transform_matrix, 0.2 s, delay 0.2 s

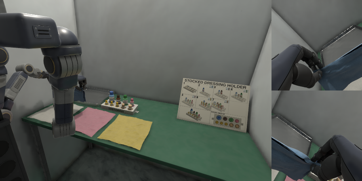R 435 30 191, 38 0 -93, 93 0 38, 0, tips 15 33 124, 20 48 125, 3 47 124, -10 43 56, -22 42 51. L 427 242 191, 38 0 -93, -93 0 -38, 0, tips 15 -41 122, 24 -57 125, 5 -55 124, -10 -43 56, -22 -42 51. Base. Camera -319 -621 541, 89 29 -36, 32 -95 3
right matrix: -0.001 0.925 0.379 0.435 1.000 0.002 -0.001 0.030 -0.002 0.379 -0.925 0.191; gripper: 0.000; thumb: 0.015 0.033 0.124; index: 0.020 0.048 0.125; middle: 0.003 0.047 0.124; ring: -0.010 0.043 0.056; little: -0.022 0.042 0.051
left matrix: -0.002 -0.925 0.379 0.427 -1.000 0.001 -0.003 0.242 0.003 -0.379 -0.925 0.191; gripper: 0.000; thumb: 0.015 -0.041 0.122; index: 0.024 -0.057 0.125; middle: 0.005 -0.055 0.124; ring: -0.010 -0.043 0.056; little: -0.022 -0.042 0.051
base: 0.000 0.000 0.000

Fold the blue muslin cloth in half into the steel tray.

right matrix: -0.001 0.925 0.379 0.435 1.000 0.002 -0.001 0.031 -0.002 0.379 -0.925 0.188; thumb: 0.017 0.053 0.116; index: 0.019 0.036 0.119; middle: 0.006 0.040 0.120; ring: -0.010 0.044 0.056; little: -0.021 0.042 0.051
left matrix: -0.002 -0.925 0.380 0.427 -1.000 0.001 -0.003 0.243 0.002 -0.380 -0.925 0.187; thumb: 0.017 -0.057 0.115; index: 0.021 -0.047 0.121; middle: 0.005 -0.048 0.120; ring: -0.010 -0.043 0.055; little: -0.022 -0.042 0.052
